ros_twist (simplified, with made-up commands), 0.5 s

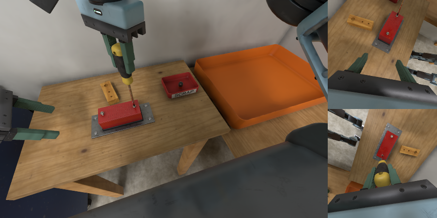R 476 -10 214, -2 4 -100, 78 63 1, 31. L 450 205 109, 15 -55 -82, -96 -26 0, 80. Base. Camera 197 -22 400, 56 -17 -81, -30 -96 0

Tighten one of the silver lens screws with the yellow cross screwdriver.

right_twist: {linear: {x: -0.001, y: 0.000, z: -0.001}, angular: {x: -0.02, y: 0.01, z: -0.86}}
right_gripper: {position: 0.000}
left_twist: {linear: {x: 0.000, y: 0.000, z: 0.000}, angular: {x: 0.00, y: 0.00, z: 0.00}}
left_gripper: {position: 0.080}
cmd_vel: {linear: {x: 0.000, y: 0.000}, angular: {z: 0.000}}
